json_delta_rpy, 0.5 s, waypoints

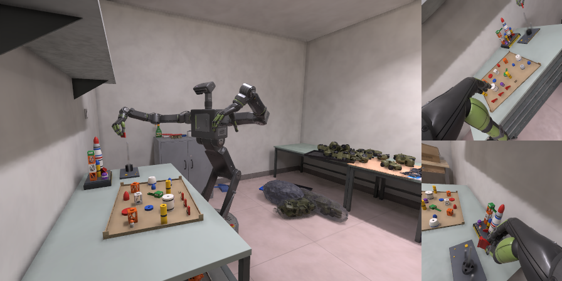R 600 -352 293, -5 38 -92, 95 31 8, 0, tips 15 42 123, 23 54 125, 6 53 125, -10 43 56, -22 42 51. L 442 500 365, 1 -1 -100, -76 65 -1, 96, tips 15 12 123, 21 -106 124, 4 -106 125, -13 -107 122, -28 -104 102. Base. Camera 1227 1095 459, -74 -66 -15, -66 75 0

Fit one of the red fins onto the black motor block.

{"right": {"position": {"x": 2.4, "y": 5.5, "z": -195.7}, "rotation": {"roll": 0.9, "pitch": -1.8, "yaw": 2.3}, "thumb": {"thumb_x": 4.0, "thumb_y": 41.1, "thumb_z": -27.0}, "index": {"index_x": -4.8, "index_y": -24.0, "index_z": -13.8}, "middle": {"middle_x": -1.7, "middle_y": -22.9, "middle_z": -14.9}, "ring": {"ring_x": -0.3, "ring_y": -0.6, "ring_z": 0.2}, "little": {"little_x": 0.6, "little_y": -0.4, "little_z": 0.3}}, "left": {"position": {"x": -0.4, "y": -0.2, "z": 0.2}}}
